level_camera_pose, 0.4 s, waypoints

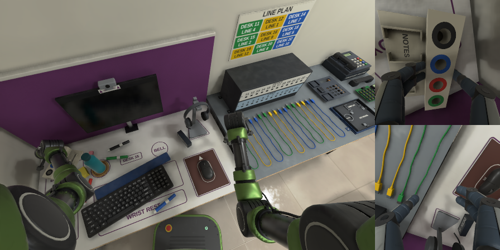R 236 804 448, 1 100 0, -59 1 -81, 72, tips 0 -45 145, 12 44 147, -12 44 147. L -713 903 345, -20 98 3, -97 -20 12, 46, tips 0 33 145, 12 -30 146, -12 -30 147. Base. Head 0 57. Camera 1689, 0 84 54, 100 0 0
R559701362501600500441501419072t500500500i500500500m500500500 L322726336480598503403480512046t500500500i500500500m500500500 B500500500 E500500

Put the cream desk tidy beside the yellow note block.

R559701362501600500441501419073t500499500 L323721336480598503403479512062t500509500i500489500m500489500
